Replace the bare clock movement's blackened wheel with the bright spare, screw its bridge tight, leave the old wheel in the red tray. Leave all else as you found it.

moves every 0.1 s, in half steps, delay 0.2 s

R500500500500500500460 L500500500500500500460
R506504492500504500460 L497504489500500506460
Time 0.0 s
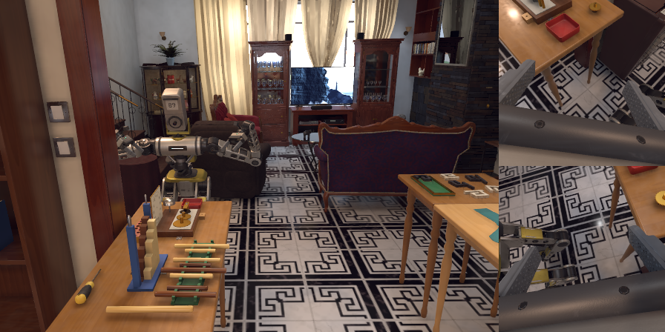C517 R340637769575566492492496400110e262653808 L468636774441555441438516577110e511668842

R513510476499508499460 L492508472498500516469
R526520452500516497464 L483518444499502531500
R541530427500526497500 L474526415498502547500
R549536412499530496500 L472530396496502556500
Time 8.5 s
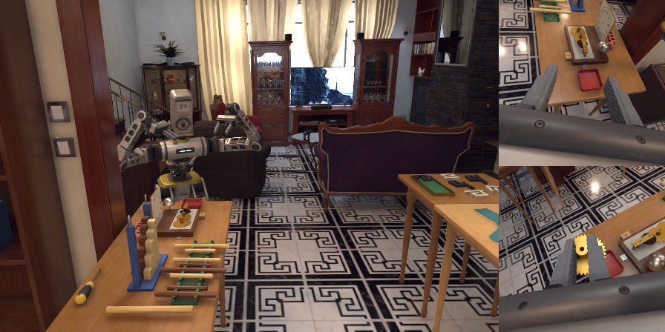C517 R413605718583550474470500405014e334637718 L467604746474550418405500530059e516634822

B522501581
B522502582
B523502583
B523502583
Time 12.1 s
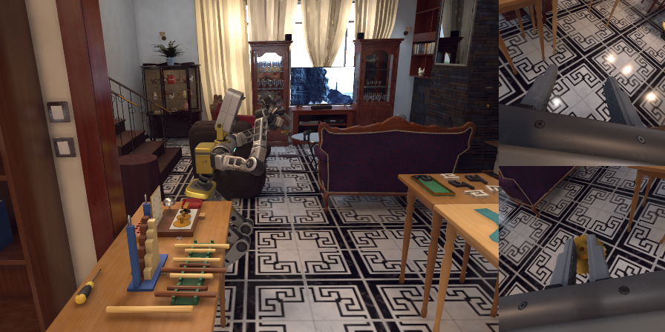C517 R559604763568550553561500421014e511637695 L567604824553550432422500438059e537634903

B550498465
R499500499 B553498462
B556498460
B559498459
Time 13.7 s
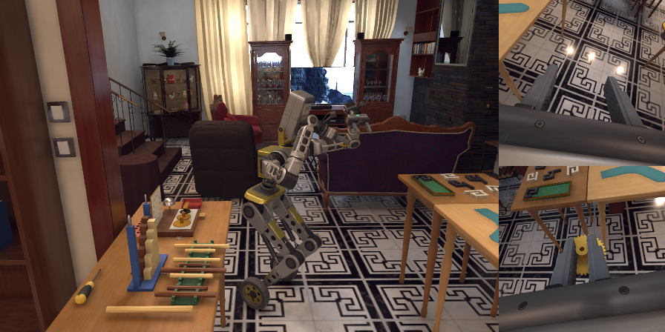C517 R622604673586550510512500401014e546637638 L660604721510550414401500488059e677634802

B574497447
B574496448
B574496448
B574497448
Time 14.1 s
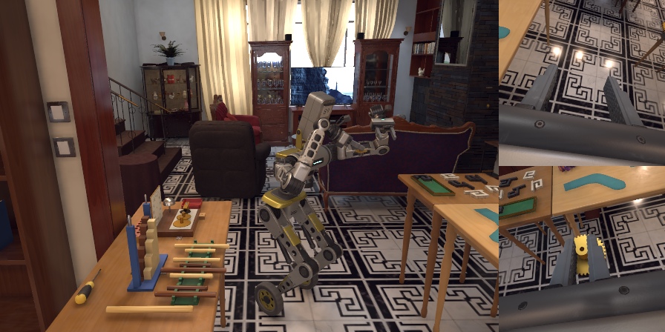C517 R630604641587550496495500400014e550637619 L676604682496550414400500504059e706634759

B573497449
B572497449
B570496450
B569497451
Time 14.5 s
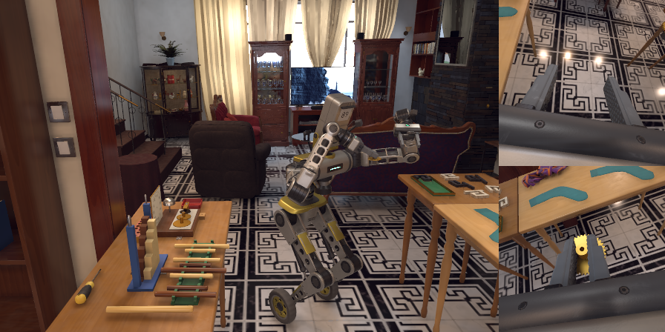C517 R634604608585550482479500402014e550637600 L685604641483550415402499520059e727634713

B568497453
B566497454
B564497455
L499500501499502499500 B561498456
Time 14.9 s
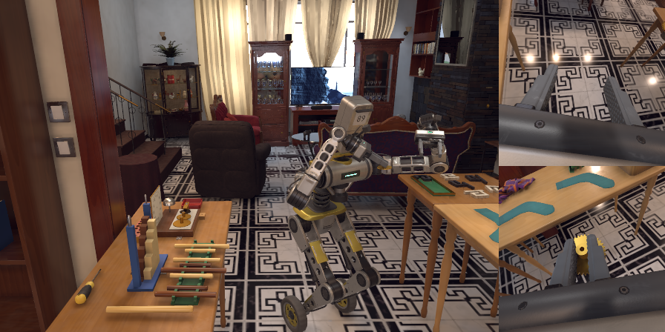C517 R632604577581550470465500406014e548637582 L688604603470550419406499534059e739634668

B559498458
L499498501500500500500 B557498460
B555498461
L500500500 B552498463
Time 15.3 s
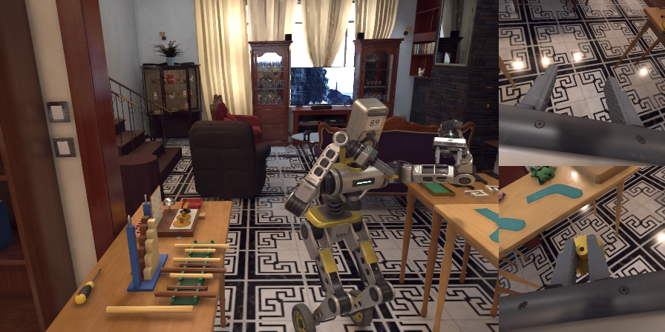C517 R626604551576550459453500412014e544637566 L685604568459550424412500547059e745634627

B549498466
B546499468
B542499470
B539499472
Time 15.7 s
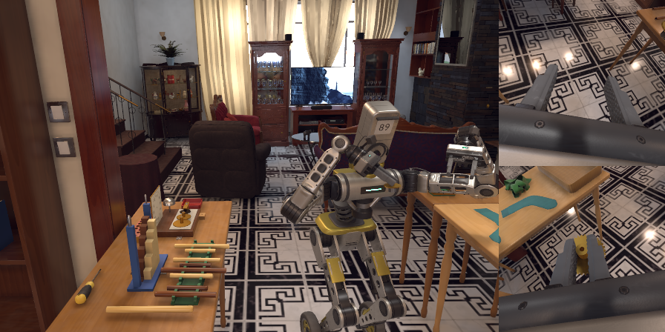C517 R619604529571550451443500418014e539637554 L679604540451550429418500557059e745634593

B536499474
B533499477
B529500480
B525500482
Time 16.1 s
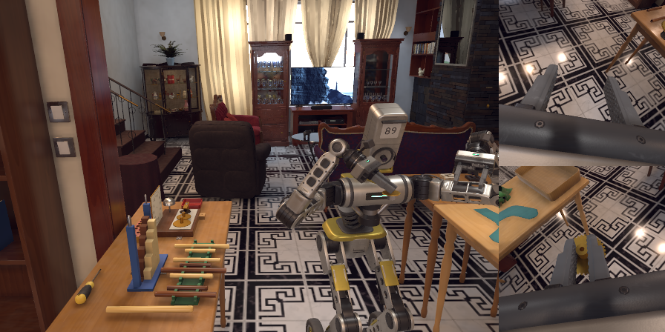C517 R612604514567550445437500423014e535637546 L673604519445550433423500563059e743634567

R503498500 L503500503 B521500485
B518499488
B514500490
B510500493
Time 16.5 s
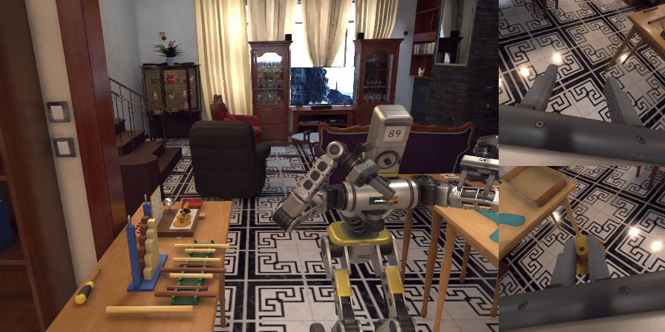C517 R607604504564550442433500426014e532637540 L668604507442550436426500567059e741634552

B506500496
B503500498
B502500497
B503500493
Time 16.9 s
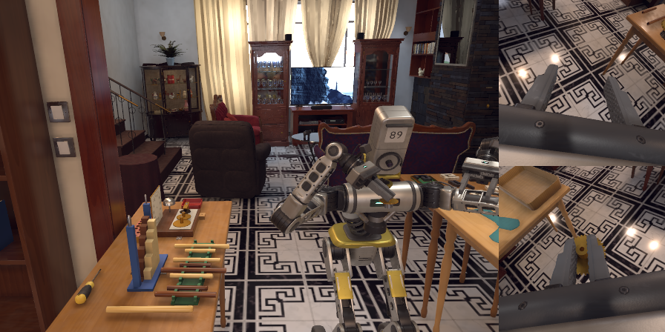C517 R605604500563550440431500427014e531637539 L666604502441550437427500569059e741634548

B506500488
L499500499 B508500482
B511500477
R499500501 B514500473
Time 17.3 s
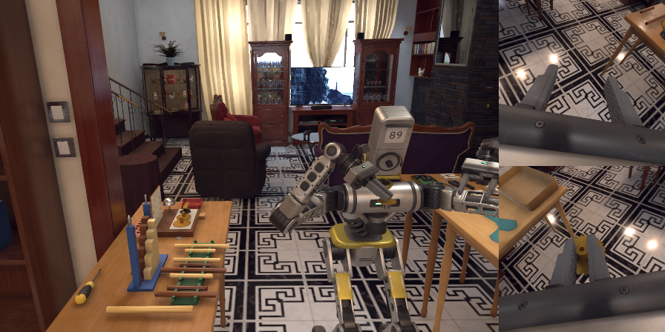C517 R602604500561550439429500429014e529637540 L663604500439550439429500571059e738634542

L499500499 B516499468
B518499463
B520499458
B522499454
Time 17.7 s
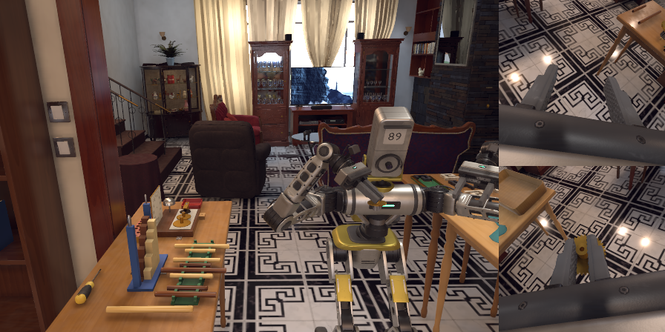C517 R592604497556550433423500436014e522637544 L653604491434550444436500577059e731634525

B525499450
R497500500 B527499446
B528499442
B530498439
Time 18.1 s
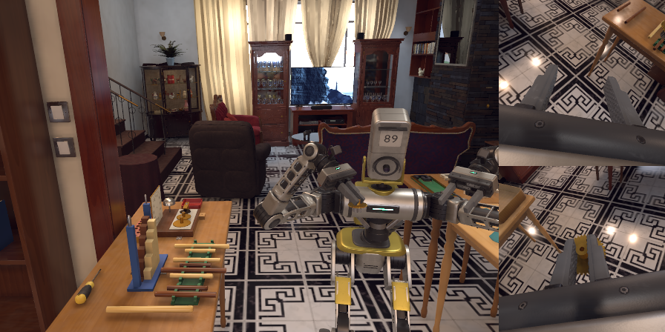C517 R575604494545550426415500448014e512637551 L634604479426550455448500585059e716634500

L499500501 B531498435
B533498432
B535498429
B536497426
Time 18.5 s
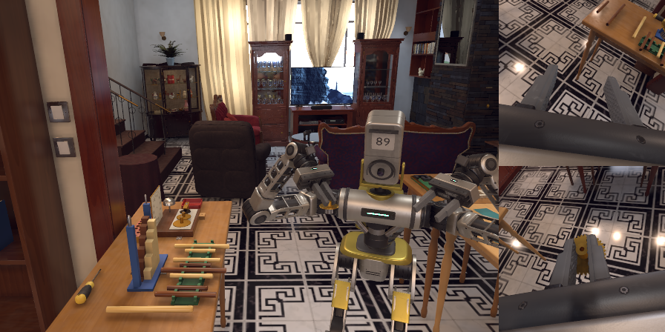C517 R552604493530550419406500465014e502637562 L608604468419550470465500594059e691634472

R499500501 B537497424
B538497422
B539497420
B540497418
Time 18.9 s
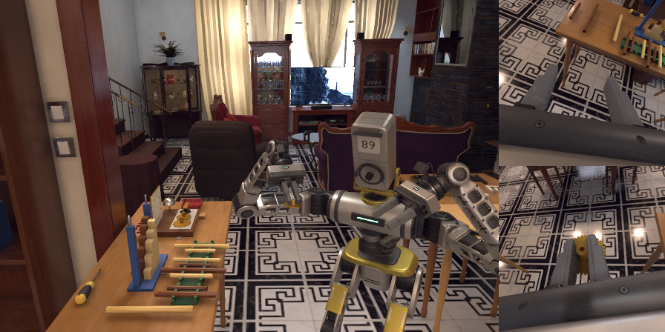C517 R526604499511550414401500488014e492637578 L574604461414550489488500599059e655634446

B540497417
B540497416
B541497416
B541497415
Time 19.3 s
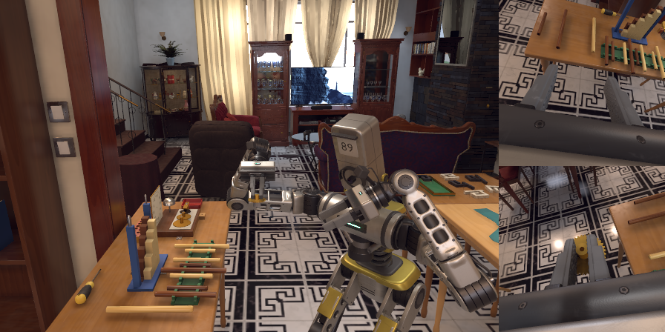C517 R499604512489550414401500513014e487637597 L537604463414550511513500599059e611634427

B541497415
B541497415
B541497416
B541497417
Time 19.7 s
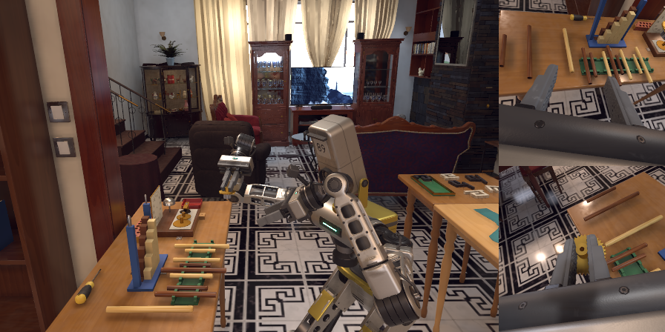C517 R476604531467550420408500539014e486637617 L500604475420550533538500592059e562634421

B540497418
B539497420
B538497422
B537497424
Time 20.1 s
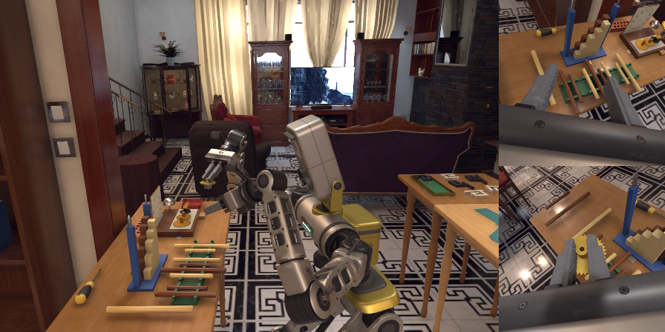C517 R459604556447550431421500561014e490637636 L467604495431550553561500579059e515634427

B536497426
B535498428
B533498431
B532498434
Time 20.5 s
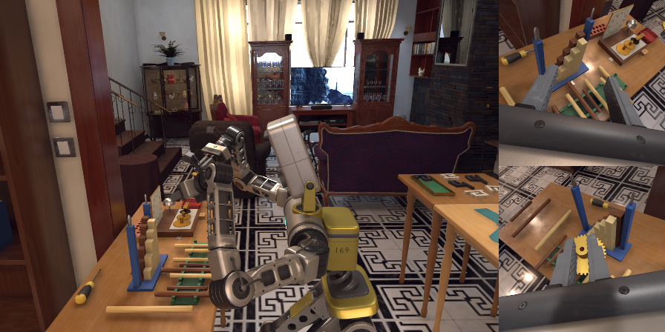C517 R450604581433550445437500577014e498637652 L443604520445550567577500563059e474634443

B530498438
B528499442
B527499446
B525499449
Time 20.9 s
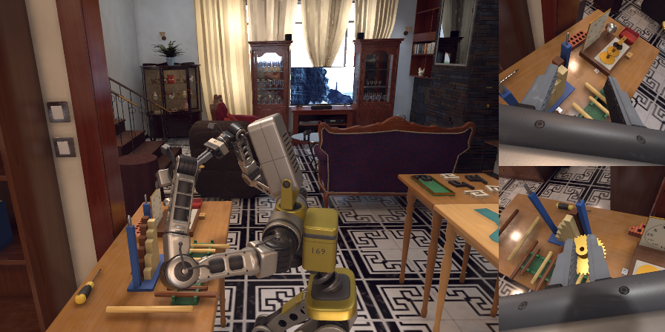C517 R447605604423550460453500589014e508637663 L428604546460550577588500547059e444634463

R499500499 B523499453
L501498499 B520499458
B518499463
B516500467
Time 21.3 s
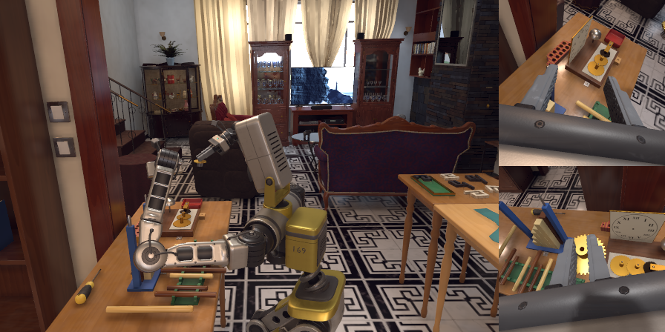C517 R447604622418550472468500595014e516637670 L420604567472550582595500533059e424634482

B514500472
B511500477
B509500482
R499498499 L500500497 B506500487
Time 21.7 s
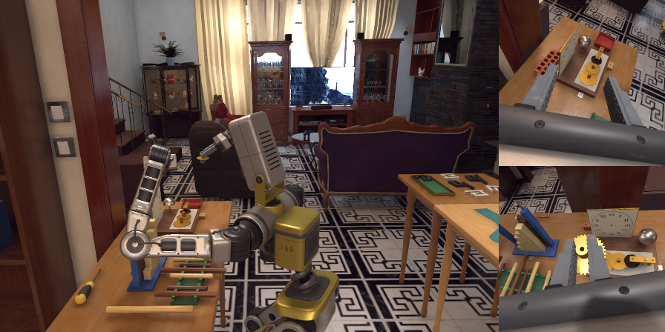C517 R449604633416550480477500597014e522637674 L417604581480550584597500523059e413634495

B504500492
hold
hold
R501500499
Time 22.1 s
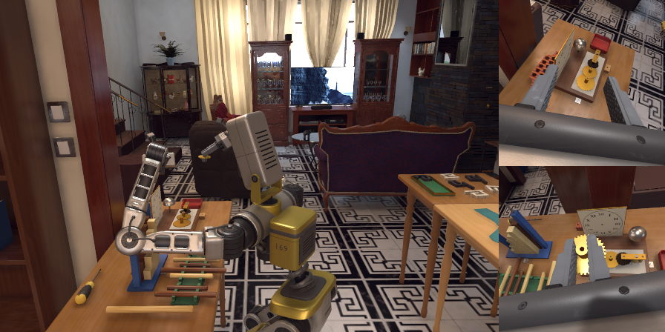C517 R449604637415550483480500598014e523637675 L416604586483550585598500520059e410634499

hold
hold
hold
L490492484502490493500
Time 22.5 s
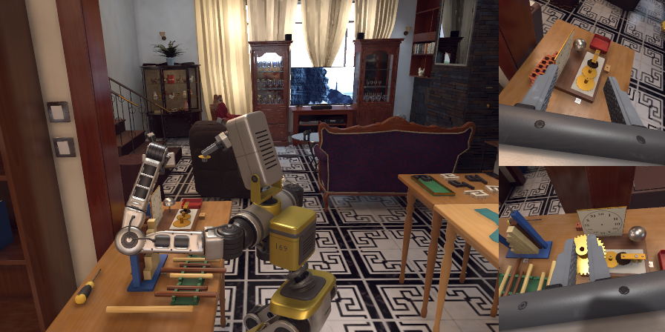C517 R449604637415550483480500598014e523637675 L416604586483550585598500520059e410634499

L477484467502478482500
L460474441503462469500
L446472424505448459500
L437486419508442451500
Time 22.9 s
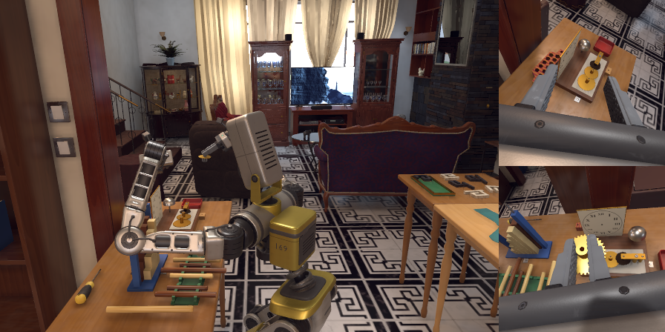C517 R449604637415550483480500598014e523637675 L411600578476552582592487536059e411632495

L429510426510444446500
L422538436510448444500
L419558442513450441500
L418568446515450441500
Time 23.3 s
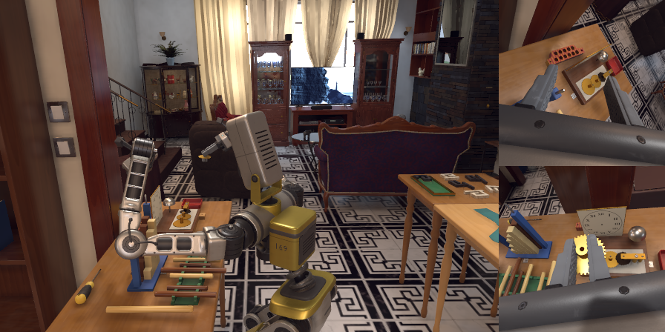C517 R449604637415550483480500598014e523637675 L395602562465559573558452566059e414632486

L418572446515452441500
L419572447513452441500
L422572447513452441500
L428578448510450444500
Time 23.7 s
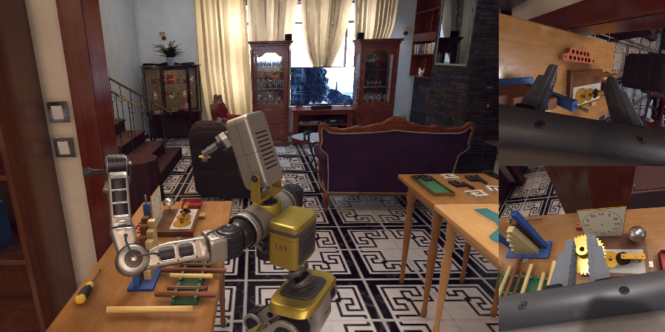C517 R449604637415550483480500598014e523637675 L377618550468566567503430571059e417640477

L436582445505450448500
L449588447500450450500
L459592445495450452500
L467598446488450453500
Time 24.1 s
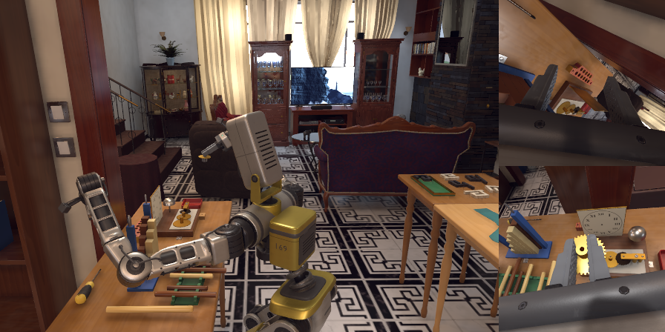C517 R449604637415550483480500598014e523637675 L363636538473576559449436558059e419644472

L474600444484450454500
L480602444484450454500
L484600446483450456500
L492594455480450459500
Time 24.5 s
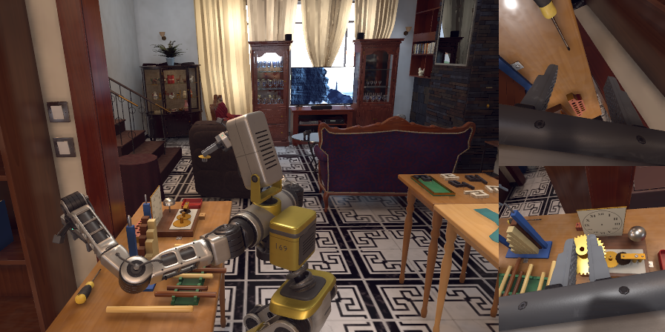C517 R449604637415550483480500598014e523637675 L357658526483589542412467535059e420646471

L504584463477452464500
L512564475475460474500
L517540489478472483500
L513518496487486490500
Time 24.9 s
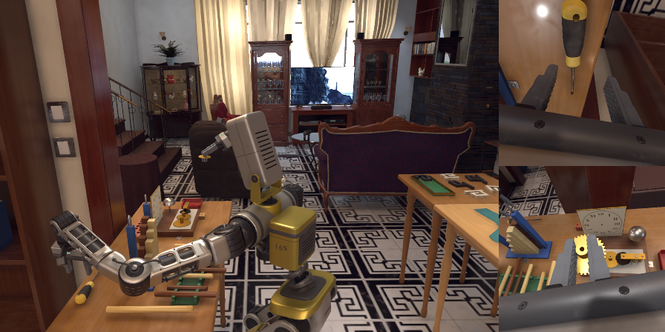C517 R449604637415550483480500598014e523637675 L357676517497597523400496504059e419649474

hold
L500500500
hold
L500502503
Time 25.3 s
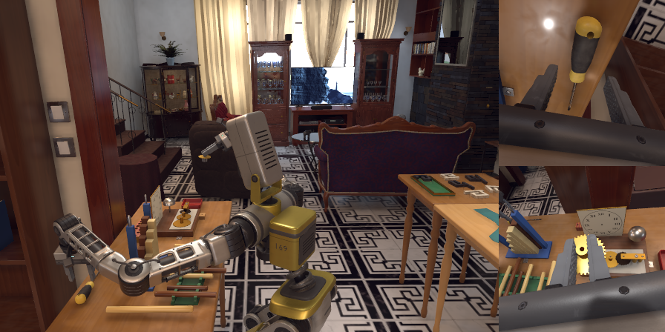C517 R449604637415550483480500598014e523637675 L359679517500598518400500498059e418649475

L501508510
L501518518499498501500
L501534530
L501546538
L499548534500498500500
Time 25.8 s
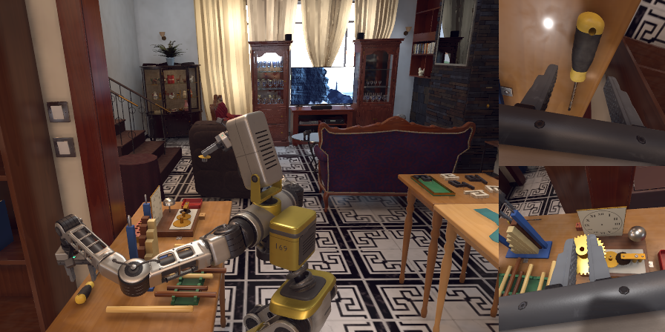C517 R449604637415550483480500598014e523637675 L359682520499599517400500497059e418651476

L501540521
L501530510
L500522503
hold
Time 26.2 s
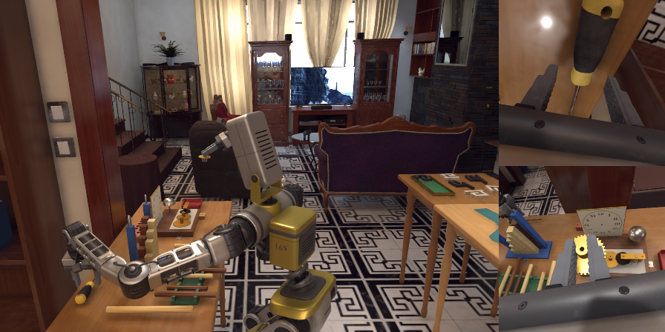C517 R449604637415550483480500598014e523637675 L359691526499599517400500496059e418654477

hold
L500500500501500501460
L500500500501500501460
L500500500500500500460
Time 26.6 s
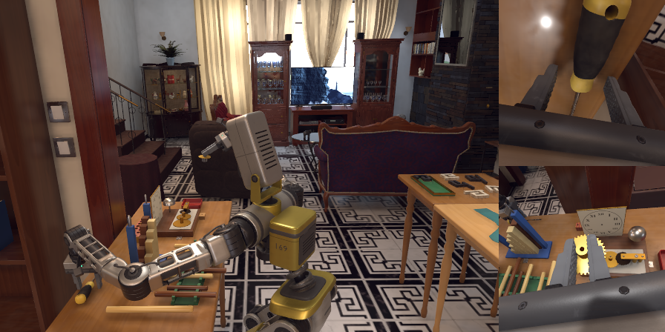C517 R449604637415550483480500598014e523637675 L359693526499599517400499496058e418655477

L500500500500500500490
L500500500500500500490
L500500500500500500490
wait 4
L500484500
L500464500
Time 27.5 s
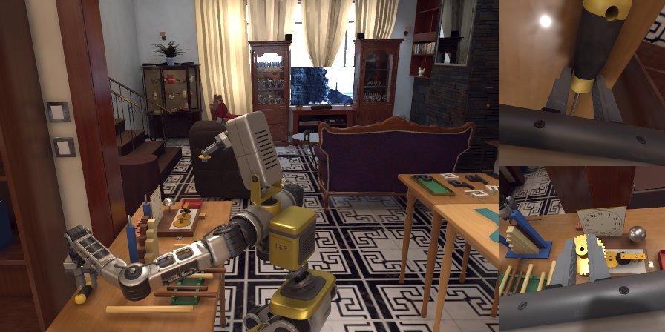C517 R449604637415550483480500598014e523637675 L359693526498598517400499496027e418655477

L500438500500504503500
L499416499498508507500
L497400497498520518500
L496394496498534532500
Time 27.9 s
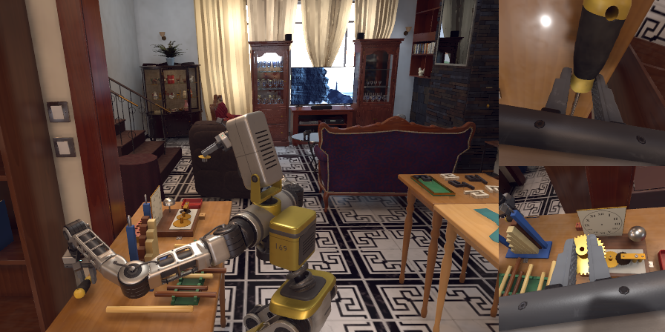C517 R449604637415550483480500598014e523637675 L359683526497598517400498498027e417651478

L495390491498544544500
L493386493496550548500
L493384496496550551500
L494382497496552551500
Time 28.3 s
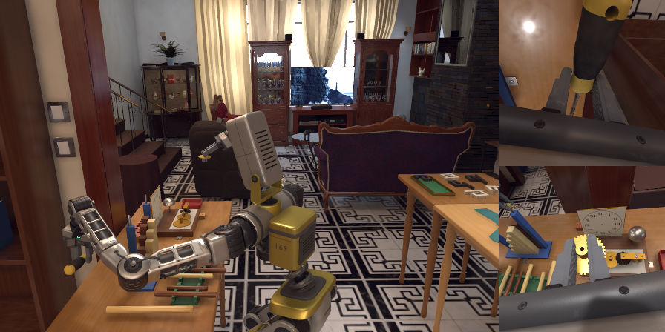C517 R449604637415550483480500598014e523637675 L358660525476595519407472525027e418644474

L498384504495552549500
L504388513495550549500
L516392529493550548500
L527396543492550544500
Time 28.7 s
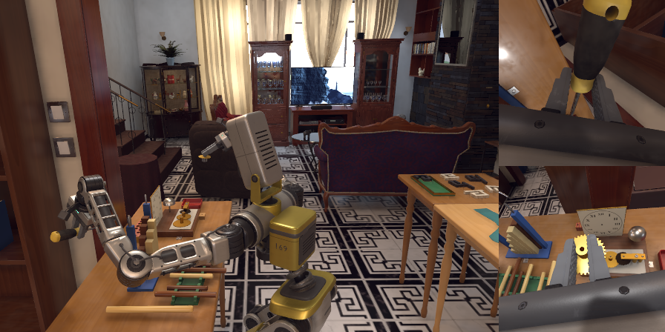C517 R449604637415550483480500598014e523637675 L357634525451582530441444558027e420640472

L538402560489550541500
L547408572489550541500e488470528
L559416576488552539500
L571426574485552536500
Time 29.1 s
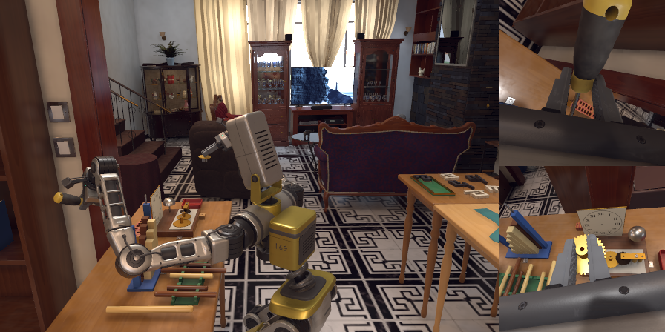C517 R449604637415550483480500598014e523637675 L364611536441566546488436576027e417634477

L579438568482554534500
L585444565482554534500
L589452561481554532500
L587460556481552529500
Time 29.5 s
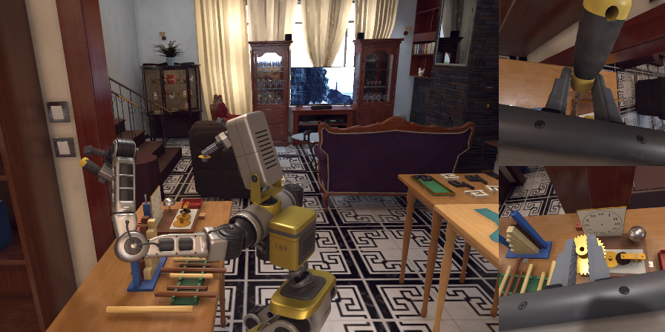C517 R449604637415550483480500598014e523637675 L380596552446557562536449578027e415627485

L566470540484540521500
L540482525490524513500
L520492512497512506500
hold
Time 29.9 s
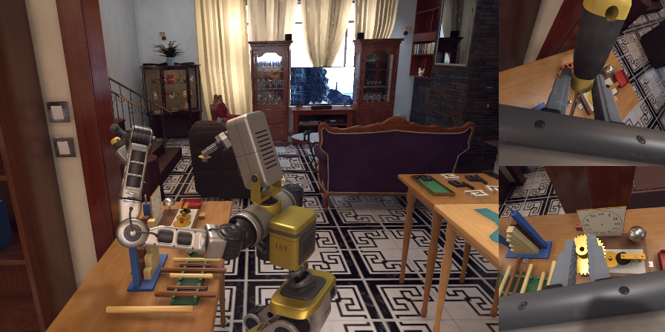C517 R449604637415550483480500598014e523637675 L396588562458557571569469566027e414621492

hold
hold
L500500500
B499500502
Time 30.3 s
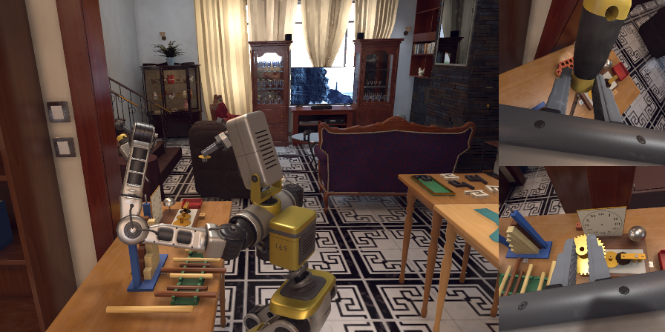C517 R449604637415550483480500598014e523637675 L398587563459556572572471563027e414621492

B498500507
B497500512
B496500516
B495500521
B494500526
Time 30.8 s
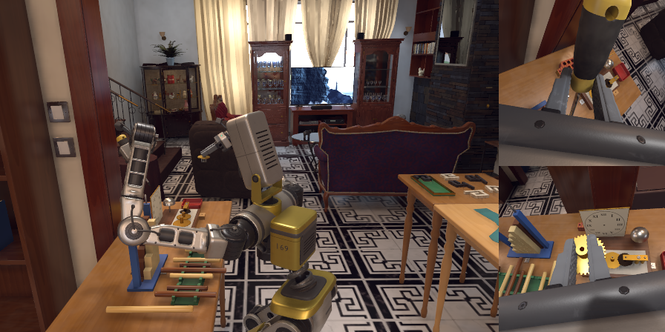C517 R448604634416550481478500597014e520637675 L398588560457556571570471565027e417621488

B492500530
B491500535
R500498497 L501498499 B490499539
L500500497 B489499543
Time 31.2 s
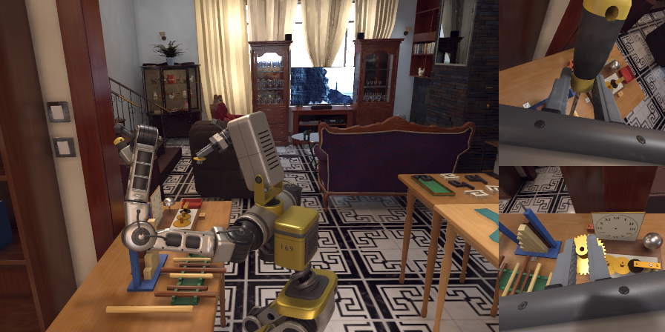C517 R444605626417550474470500595014e512637672 L401588547452556567564471571027e426621477

B488499547
B488500551
R500500500 B487500555
B485499559
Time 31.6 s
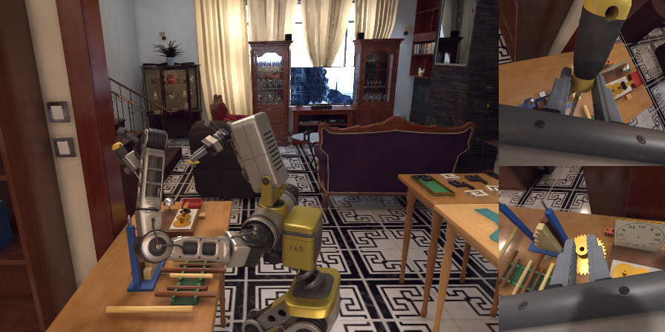C517 R439604611422550462457500590014e499637666 L407588528443556560554471579027e442621461

L501498499499498501500 B484499562
B484499565
L500500500500500500500 B483499568
B482499571
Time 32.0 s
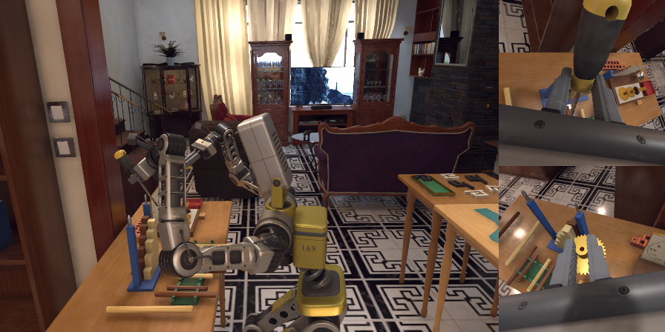C517 R435604592430550449441500581014e483637656 L419587503432556547538471588027e467621444

B482499573
B481498575
R500500500 B481498578
B480499580
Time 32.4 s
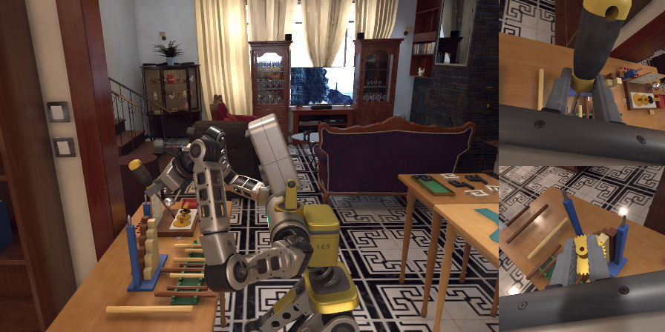C517 R435604567443550435425500566014e468637641 L439588477424556531517471594027e499621430

B480499581
B479498582
B479498584
B479498585
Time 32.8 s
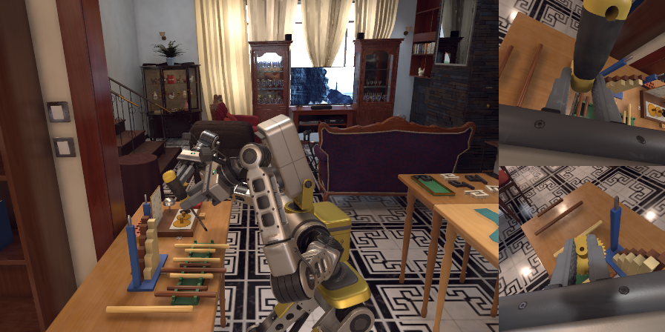C517 R441605540461550423411500545014e455637620 L467588455418556512494471596027e538621424

R501498499 L501500499 B479498585
B479499585
B479499585
B479498585
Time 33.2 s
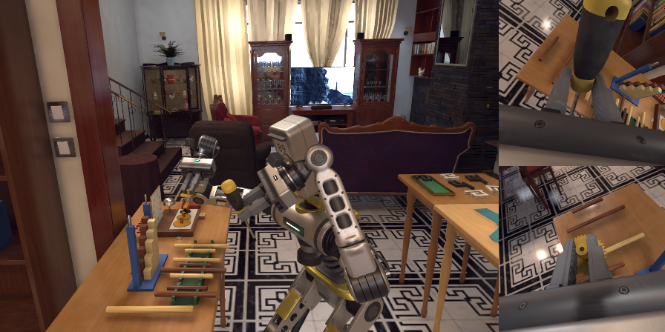C517 R455604515483550415402500520014e448637595 L503588439418556490469471591027e579621428

B479498585
B479498584
B479499583
B480499581
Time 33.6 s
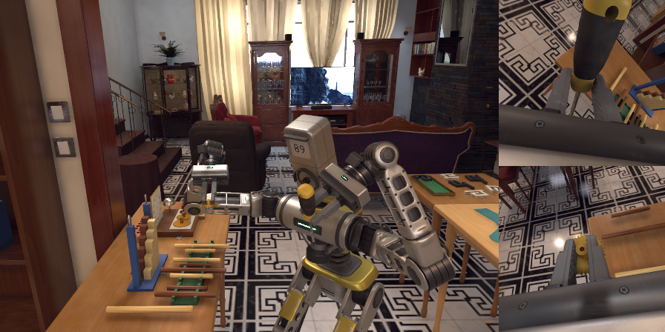C517 R475604495505550414400500494014e447637570 L541587434423556469447471579027e618621442

B480498579
R499500501 B481498578
B481499576
B482499574
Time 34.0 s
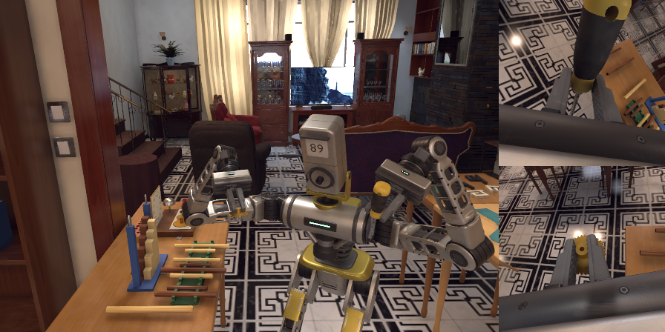C517 R499604480527550418405500469014e453637547 L578588437433556451429471564027e649621465

B482499571
B483499568
B484499565
B485499562
